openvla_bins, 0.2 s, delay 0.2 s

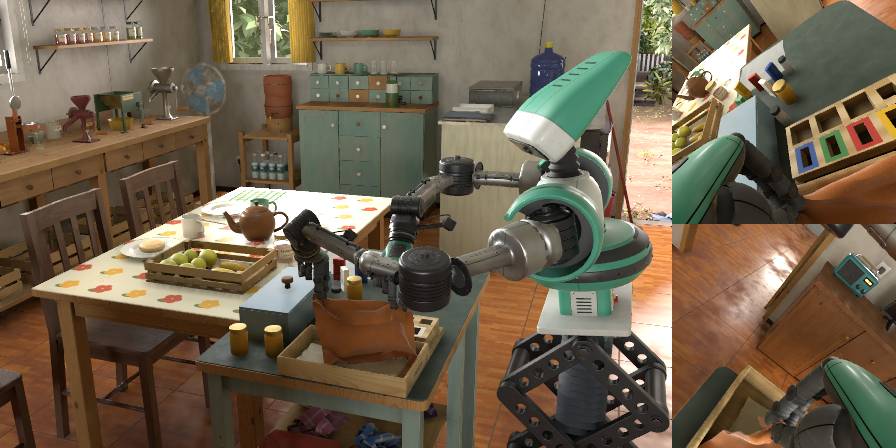R 145 178 1569, 2 95 30, -34 29 -89, 0, tips 14 44 124, 25 52 126, 5 57 124, -10 43 56, -22 42 51. L -37 162 1638, 3 96 29, -14 29 -94, 0, tips 14 -40 122, 24 -44 123, 5 -52 124, -10 -43 56, -22 -42 51. Base. Camera 1594, -2 -96 -29

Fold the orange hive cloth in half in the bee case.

130 132 135 128 128 128 0 128 128 128 128 128 128 128 128 128 128 128 128 128 128 128 130 132 136 128 132 129 0 128 128 128 128 128 128 128 128 128 128 128 128 128 128 128 128 128 128
